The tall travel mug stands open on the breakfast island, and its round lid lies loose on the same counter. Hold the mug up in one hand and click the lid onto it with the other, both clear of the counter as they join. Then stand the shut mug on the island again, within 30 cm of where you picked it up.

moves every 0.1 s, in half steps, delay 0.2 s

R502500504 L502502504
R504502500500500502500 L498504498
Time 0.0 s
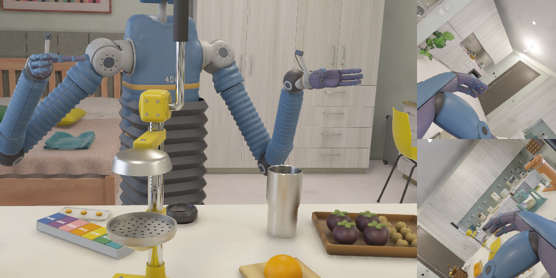C512 R397521616588490454454498411116t515473639i523611642m506611642r489611637e307619724 L602529657499484401400501501116t515527639i523389642m506389642r489389637e569639780

R511506495500498504500 L495506491502500500500
R520514484501496508500 L487510476506500499500
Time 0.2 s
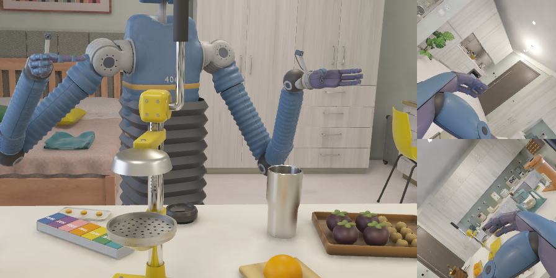C512 R397521616588490454454498411116t515473639i523611642m506611642r489611637e307619724 L602529657499484401400501501116t515527639i523389642m506389642r489389637e569639779

R531524474503496512500 L478516463510500499500
R545534461504494517500 L470524446512502499500e497490459
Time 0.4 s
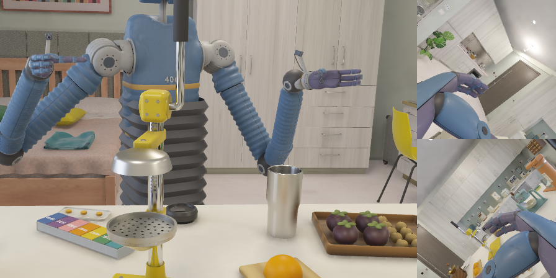C512 R400523614590494456456496410116t515473639i523611642m506611642r489611637e306617723 L600530653499487401400501501116t515527639i523389642m506389642r489388637e569639778

R558540451505490523500 L462530429514502498500e496486449
R565544443507490527500 L459534421518502498500e493484441
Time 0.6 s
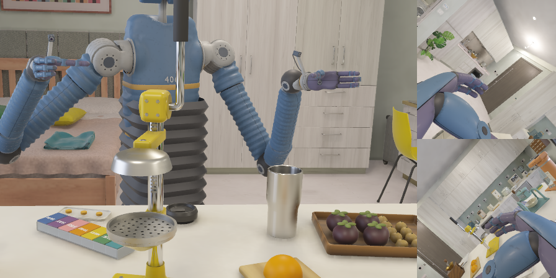C512 R403526610590498457457495410116t515473639i523611642m506611642r489611637e304614719 L598532649499490400400501501116t515527639i523389642m506389642r489388637e568639774

R567546442507490527500 L455532418520500498500e490482436
R569548442507490527500 L453534418520502498500e488480434
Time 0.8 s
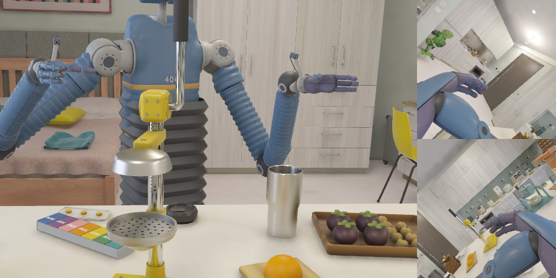C512 R410531604592508461461494408116t515473639i523611642m506611642r489612637e301607712 L593536640498497400400502502116t515527639i523389642m506389642r489388637e567637768

R571548442507490527500 L453534418519502496500e486480434
R571546442507490527500 L455534418519502496500e484480434
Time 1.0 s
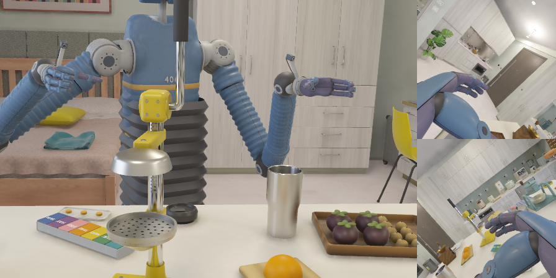C512 R417537598592517465466493406116t515473639i523611642m506611642r489612637e298599704 L588540631498504400400503502116t515527639i523389642m506389642r489388637e565636762

R569544442505490527500 L457532418518502498500e501468440
R563542445505490527500 L459530423518502498500e524458449
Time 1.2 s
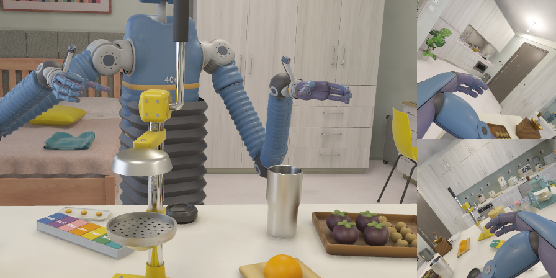C512 R425542591591527469470492405116t515473639i523611642m506611642r489612637e297590695 L583544622498511401400504503116t515527639i523389642m506389642r489388637e563634756

R558542451505490525500e523448422 L462530429516500498500e522460452
R556542452505492523500e557510428 L464532433516502498500e508466449
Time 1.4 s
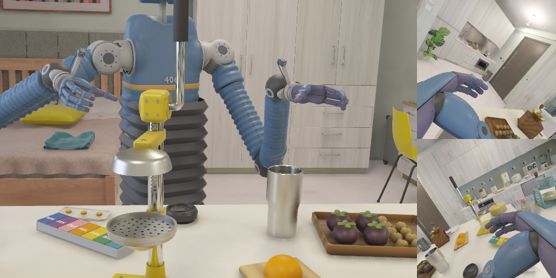C512 R432548585589536473474491404116t515473639i523611642m506611642r489612637e297581686 L579547613497517402400505504116t515527639i523389642m506389642r489388637e565630751

R563544449505492523500e582540425 L460532427518502498500e521454446
R569548444507490527500e586530420 L457534420518502498500e515450439
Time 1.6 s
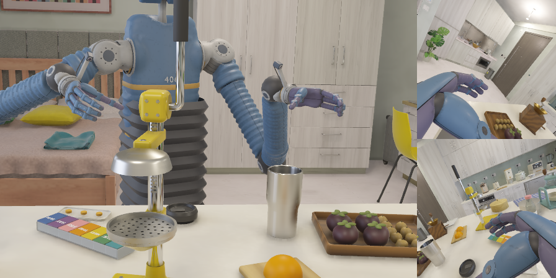C512 R439554579586545477479491403116t515473639i523611642m506611642r489612637e302581679 L574552603497525403400505504116t515527639i523389642m506389642r489388637e566627746

R573550442507488527500 L455536418518502498500e516444437
R571552444507488527500 L453540418520502498500e520438438
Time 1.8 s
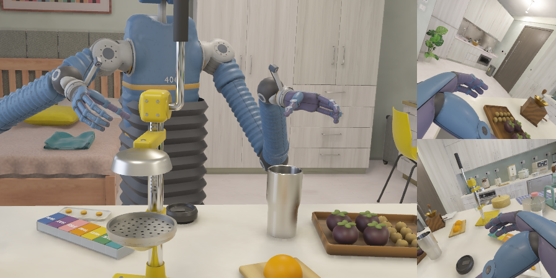C512 R446560572582554482484492402116t515473639i523611642m506611642r489612637e311585671 L569556594497531405400505505116t515527639i523389642m506389642r489388637e568622740

R569552444505490527500 L455538418520502498500e530426437
R569554444505490527500 L457540420520502498500e512430435
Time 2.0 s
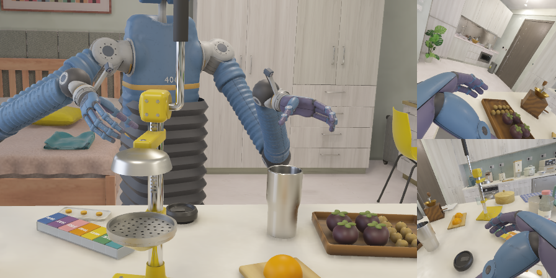C512 R451564568578560486488493401116t515473639i523611642m506611642r489612637e319585664 L565559587497536407400506506116t515527639i523389642m506389642r489388637e570616734

R569558444505490527500 L457544420520502498500e506428434
R569558446505490527500 L455546420518502498500e488436432
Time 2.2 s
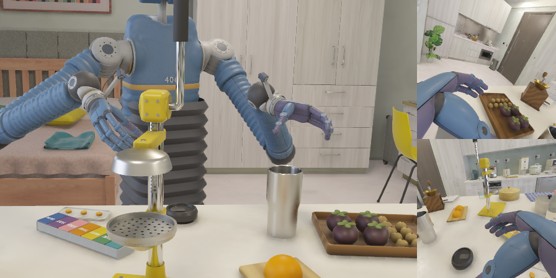C512 R458571562573568490492494400116t515473639i523611642m506611642r489612637e329586657 L561564579497543410400506506116t515527639i523389642m506389642r489388637e572609728

R567560448505490527500 L461546423519502496500e466452431
R562558451505492527500 L460548427518502498500e450462434
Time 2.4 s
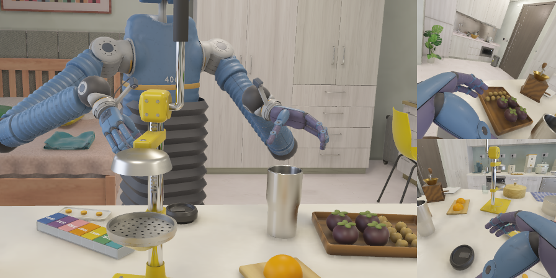C512 R465577556566575495497496400116t515473639i523611642m506611642r489612637e338586651 L556569570497549413400506507116t515527639i523389642m506389642r489388637e572603722

R551552458503494523500 L465542437516502498500
R542542469502494518500 L471532452512502499500
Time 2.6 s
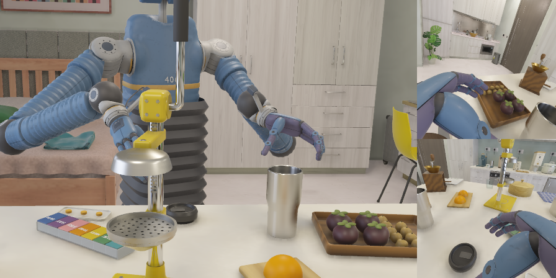C512 R473585549557582500502498400116t515473639i523611642m506611642r489612637e347586646 L551576560497556417401507509116t515527639i523389642m506389642r489388637e567599715

R528530481503496512500 L481522470508500499500
R519516490501498508500 L490514483506500499500
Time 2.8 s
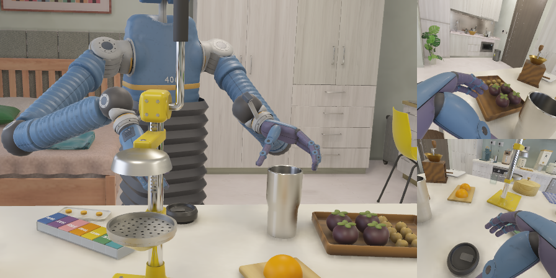C512 R475589547553585501503499400116t515473639i523611642m506611642r489612637e354585643 L549579556497559419401507509116t515527639i523389642m506389642r489388637e563597711

R508506497 L497506494
hold
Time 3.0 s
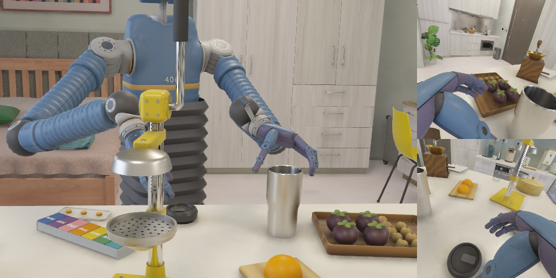C512 R477591545550586503504500400116t515473639i523611642m506611642r489612637e357585641 L547581554497561421401507509116t515527639i523389642m506389642r489388637e560596709

L500500504
R500500502
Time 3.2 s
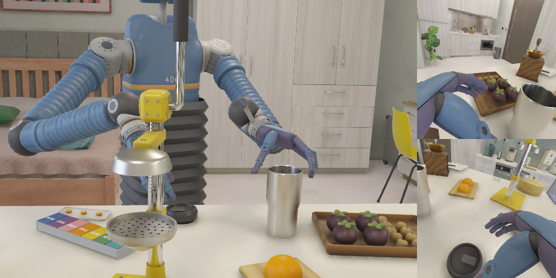C512 R478591545550587502504500400116t515473639i523611642m506611642r489612637e357585641 L547581553497561421401507510116t515527639i523389642m506389642r489388637e560595709

hold
L502500502
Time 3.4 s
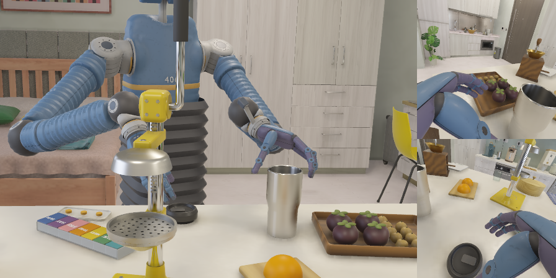C512 R477591545550587502504500400116t515473639i523611642m506611642r489612637e357585641 L547581554497561421401507510116t515527639i523389642m506389642r489388637e560595709

R502500504
R501500506 L503500504
hold
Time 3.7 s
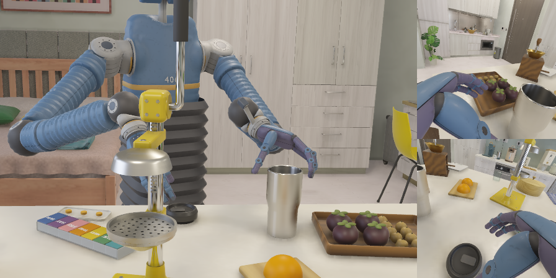C512 R478591545550587502504500400116t515473639i523611642m506611642r489612637e357585641 L547581553497561421401507510116t515527639i523389642m506389642r489388637e560595709

hold
hold
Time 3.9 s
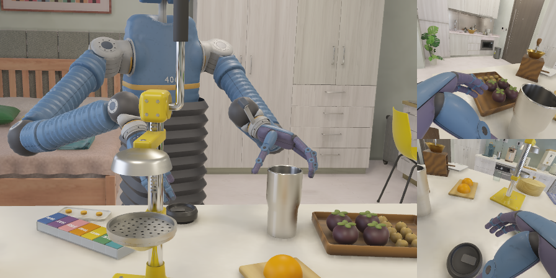C512 R477591545550587502504500400116t515473639i523611642m506611642r489612637e357585641 L547581554497561421401507510116t515527639i523389642m506389642r489388637e560596709

R504502502t500503501i500497500m500497500r500497500 L500504496t500497501i500504500m500503500r500503500
R508506503500500504500t500506502i500493500m500493500r500493500 L499512488498500500500t500494502i500507500m500507500r500507500
R514514504499500508500t500509502i500490500m500490500r500490500 L495522475494500499500t500491502i500510500m500510500r500510500
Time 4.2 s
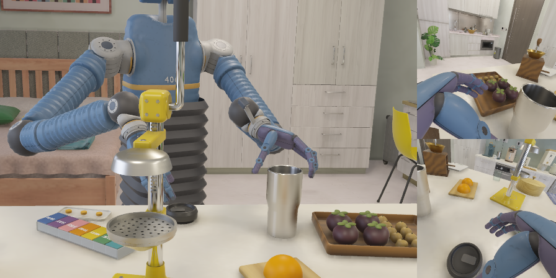C512 R478592545550587502504500400116t515474639i523610642m506610642r489611637e357585641 L547581553497561421401507510116t515526639i523390642m506390642r489389637e560595708

R520520504499500512500t500509501i500490500m500489500r500489500 L492534463492500499500t500492501i500510500m500511500r500511500
R524528503498500516500i500495500m500495500r500495500 L492544447492500499500t500494500i500505500m500505500r500505500e465482472
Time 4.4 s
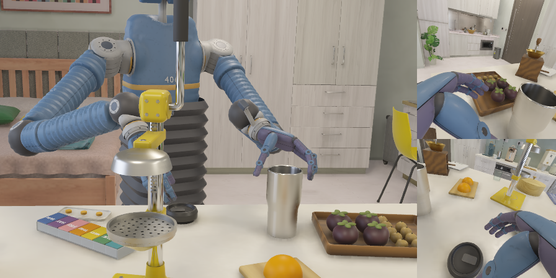C512 R479593545548588502504500400110t515479641i523604642m506604642r490605637e359585640 L547583551497560420401508509109t515521641i523396642m506396642r490395637e558595708

R526536503498500518500t500503500i500499500m500499500r500496500 L492550437490500499500t500495500i500505500m500505500r500505500e460476465
R526542503498500520500t500507501i500496500m500498500 L488552430488502499500t500492501i500505500e461462459
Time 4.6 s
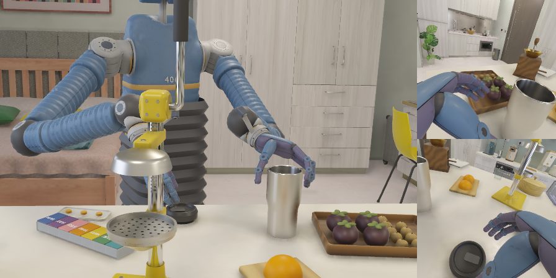C512 R481597545541591502504500400098t515485641i523598642m506598642r490599637e361585639 L546589543497557418401508509098t515515641i523402642m506402642r490401637e555594705

R522542505498500520500t500501500i500498500 L486554432490502499500t500498500i500501500m500501500r500501500e471440454
R514534504498500516500 L485538440490500499500i501500500m500501500r500501500e478424451
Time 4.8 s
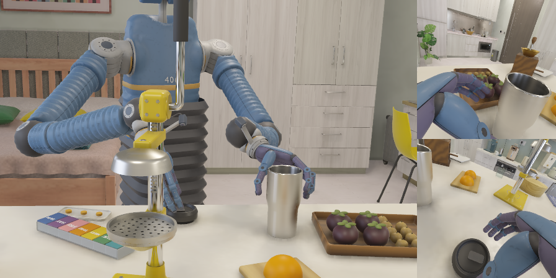C512 R483601545536593501504500400096t515487641i523598642m506599642r490598637e365585638 L545594537497555416401509510092t515512641i523405642m506404642r490403637e551592702

R509530505498500514500 L488528452492500499500i500499500e473428454
R504520502499500510500 L490516467e470446464
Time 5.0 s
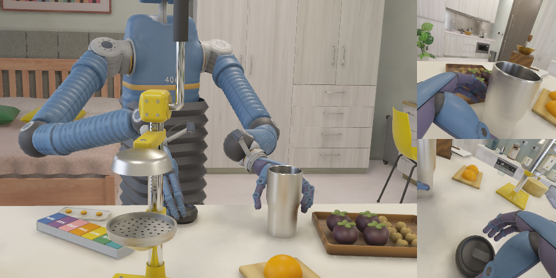C512 R484605545531595501505499400094t515487641i523596642m506597642r490597637e368585638 L543598530497552415401510509092t515511641i523404642m506404642r490403637e550584697

R504510502 L494506481498500500500e473460473
R502504504500500502500 L499504494498500500500
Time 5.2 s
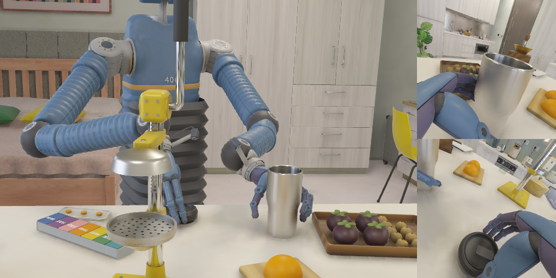C512 R485607545527596500505499400095t515487641i523596642m506597642r490597637e369585637 L542600525497550414401510509092t515512641i523404642m506405642r490404637e548579694

R502500504
hold
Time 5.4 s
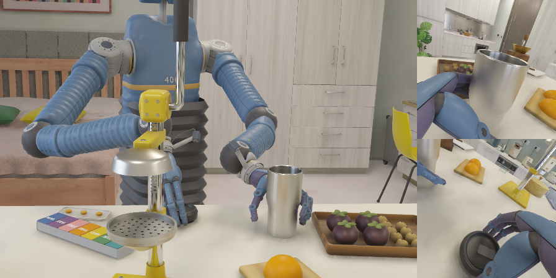C512 R485608545526597500505499400095t515487641i523596642m506597642r490597637e369585637 L542600524497549413401510509092t515512641i523404642m506405642r490404637e547577693

hold
hold
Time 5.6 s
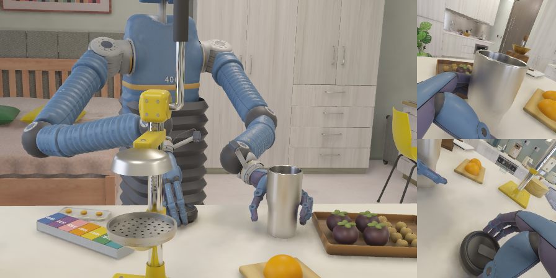C512 R485608545526597500505499400095t515487641i523596642m506596642r490597637e369585637 L541600524497550413401510509092t515512641i523404642m506405642r490404637e547577693

hold
hold
L500500504
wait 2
L500498504
hold
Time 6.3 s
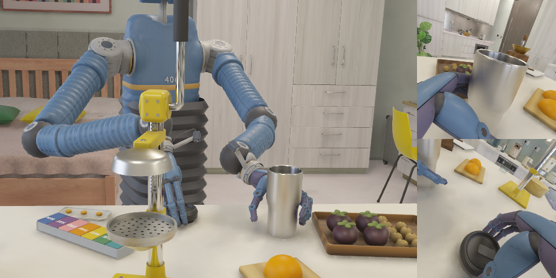C512 R485608545526597500505499400095t515487641i523596642m506596642r490597637e369585637 L541600524497550413401510509092t515512641i523404642m506405642r490404637e547577693

hold
Rt500502503i500497500m500496500r500496500 L502500502t500499503i500504500m500504500r500504500
Rt500506500i500493500m500493500r500493500 L500500500t500495500i500505500m500505500r500505500e491480489
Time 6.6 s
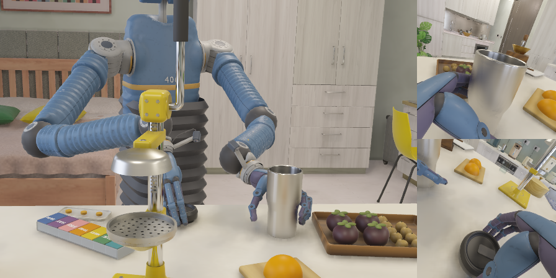C512 R485608545526597500505499400095t515487641i523596642m506596642r490597637e369585637 L541600524497550413401510509092t515512641i523404642m506405642r490404637e547577693

Ri500490500m500495500r500495500 Li500505500m500505500r500505500e493474487
Rt500505498i500495500m500495500r500495500 L502498500i500505500m500505500r500505500
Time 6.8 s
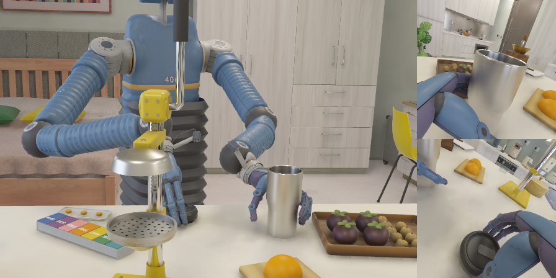C512 R485608545526597500505499400093t515487643i523595642m506595642r490595637e369585637 L541600524497550413401510509091t515512643i523407642m506407642r490406637e547576693

Ri500496500m500495500r500495500 L502498500i500505500m500505500r500505500e490478487
Rr500496500 L500500500t500498498i500505500m500505500r500505500e492476487
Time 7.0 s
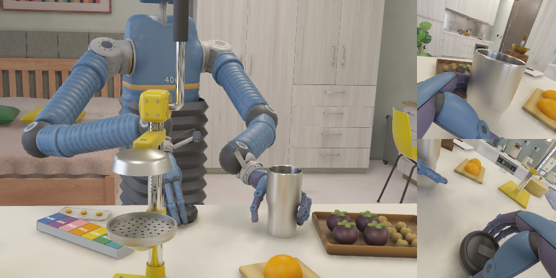C512 R485608545526597500505499400083t515491644i523588642m506590642r490591637e369585637 L541600523497549413401510509083t515509644i523410642m506411642r490410637e547575692

Rt500504502m499500500r500496500 L500496502t500495499i500505500m500505500r500505500e493478487
Rt500510506i500494500m500498500r500496500 Lt500501500i500505500m500501500r500501500e493480489
